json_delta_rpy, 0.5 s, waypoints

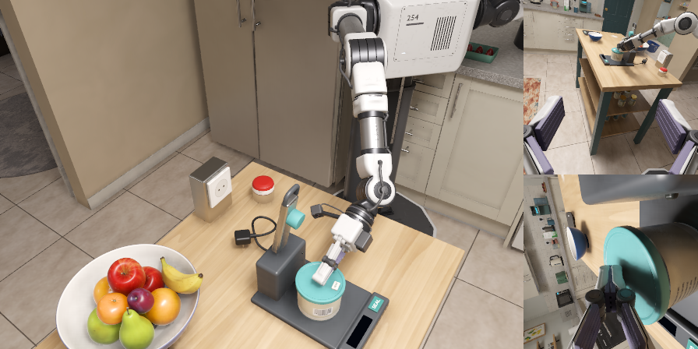R 809 -505 111, 56 -68 -46, -29 36 -89, 0. L 514 366 352, 40 -90 -14, -89 -42 16, 96. Camera 1371 -692 868, -77 10 -63, 16 99 -4

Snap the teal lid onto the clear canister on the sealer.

{"right": {"position": {"x": -18.7, "y": 1.8, "z": 28.3}, "rotation": {"roll": 2.9, "pitch": 4.5, "yaw": 0.3}, "grip": 0.16}, "left": {"position": {"x": 1.7, "y": -0.8, "z": -0.4}, "rotation": {"roll": 0.1, "pitch": 0.0, "yaw": 0.0}}}
